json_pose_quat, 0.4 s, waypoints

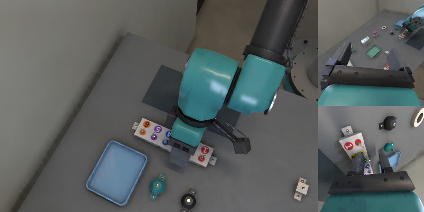R 869 64 39, 42 25 -87, 74 45 49, 39. L 560 336 293, 97 -7 -25, -17 -89 -42, 94. Camera 968 188 656, -17 -35 -92, -83 55 -6
{"right": {"position": [0.869, 0.064, 0.039], "rotation": [0.127, 0.474, 0.843, 0.222], "gripper": 0.039}, "left": {"position": [0.560, 0.336, 0.293], "rotation": [0.115, -0.762, 0.204, -0.603], "gripper": 0.094}}

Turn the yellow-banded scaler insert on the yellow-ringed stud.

{"right": {"position": [0.848, 0.110, 0.040], "rotation": [0.131, 0.470, 0.840, 0.236], "gripper": 0.036}, "left": {"position": [0.560, 0.337, 0.293]}}
